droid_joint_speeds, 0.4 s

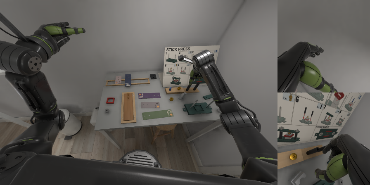R joints 53 30 -34 87 17 -106 52, 584 -303 144, -10 -6 -99, 81 -58 -5, 29, tips 15 17 124, 15 77 125, 6 44 74, -10 40 67, -22 39 60. L joints 38 35 9 137 25 -88 111, 492 300 457, 85 -53 -5, -53 -85 4, 96, tips 15 12 123, 21 -106 124, 4 -106 125, -13 -107 122, -28 -104 102. Torso joints 464. Base. Camera 100 8 577, 63 6 -78, 10 -100 0

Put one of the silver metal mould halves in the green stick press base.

[0.16, -0.30, 0.07, -0.72, -0.51, -0.16, 0.87, 0.71, 0.000, 0.000, 0.000, 0.000, 0.000, 0.000, 0.000, 0.000, 0.000, 0.000, 0.000, 0.000, 0.000, 0.000, 0.000, 0.00, 0.00, 0.00, 0.00, 0.00, 0.00, 0.00, 0.00, 0.000, 0.000, 0.000, 0.000, 0.000, 0.000, 0.000, 0.000, 0.000, 0.000, 0.000, 0.000, 0.000, 0.000, 0.000, 0.000, 0.000, 0.000, 0.000]
